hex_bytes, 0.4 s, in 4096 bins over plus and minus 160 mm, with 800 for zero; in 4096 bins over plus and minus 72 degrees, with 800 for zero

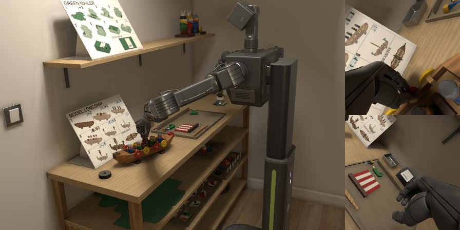R 225 481 2058, 0 100 0, -97 0 26, 19, tips 12 24 105, 20 55 105, 5 55 105, -9 34 56, -18 33 50. L -173 651 1667, -6 99 -14, 65 -7 -76, 2, tips 13 -31 104, 19 -46 105, 6 -45 105, -8 -35 47, -18 -35 43. Base. Camera 1574, -1 30 95, 100 4 0

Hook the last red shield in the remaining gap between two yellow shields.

800800800800800800C478008008008008008008008008008008008008008008007EE7FB81E7FC7CF7FDFFF800800800800800800800800800800800800800800800800800800
